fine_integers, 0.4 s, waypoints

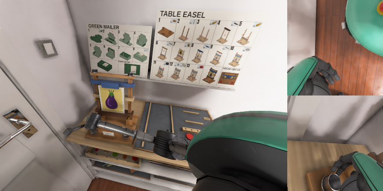R 586 -36 825, 10 2 -100, 99 -2 10, 46, tips 15 16 124, 24 77 125, 7 77 125, -10 41 65, -21 39 58. L 4 360 399, -68 16 -72, -73 -9 67, 25, tips 15 -27 124, 21 -67 126, 4 -66 125, -12 -68 122, -27 -70 109. Base. Head -36 31. Camera 109 -53 1360, 65 -50 -57, -58 -81 5
58582,-3563,82539,22037,21539,1243,4630,1452,1561,12426,2384,7704,12537,679,7679,12510,-1016,4096,6498,-2142,3947,5793,411,35987,39888,18639,-18106,-9106,2498,1525,-2665,12426,2091,-6679,12568,416,-6648,12486,-1238,-6758,12165,-2737,-6962,10904,0,0,0,-6268,5417

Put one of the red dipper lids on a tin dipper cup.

57130,-4755,88016,21727,22106,865,5343,1515,1225,12427,2384,8097,12537,583,8068,12510,-1016,3996,6593,-2088,3959,5907,407,35977,39892,18651,-18130,-9088,2518,1535,-2644,12429,2090,-6667,12488,415,-6578,12491,-1240,-6753,12168,-2733,-7020,10923,-9,-8,0,-6254,5422
